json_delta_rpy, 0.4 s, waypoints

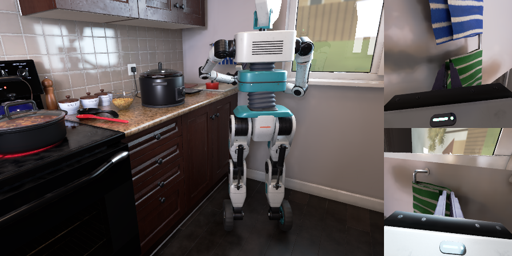R 562 -174 1116, 75 -44 50, 43 -25 -87, 12. L 653 -10 1118, 75 -43 50, -43 25 87, 13. Base. Camera -1469 357 1226, 95 5 -31, 4 -100 -3

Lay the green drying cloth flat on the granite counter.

{"right": {"position": {"x": -0.1, "y": 0.0, "z": -0.1}, "grip": 0.02}, "left": {"position": {"x": 0.0, "y": 0.0, "z": -1.0}, "grip": 0.07}}
